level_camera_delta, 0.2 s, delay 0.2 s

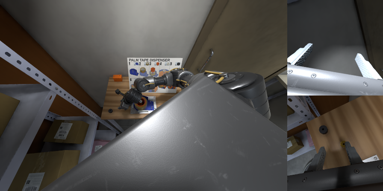R -171 656 302, -55 82 12, 20 0 98, 50. L -4 -270 394, 46 2 89, 71 60 -38, 110. Base. Head -36 60. Camera 749, 0 87 50, 100 0 0

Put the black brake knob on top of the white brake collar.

R423529481499485499500 L499500500 B500500500
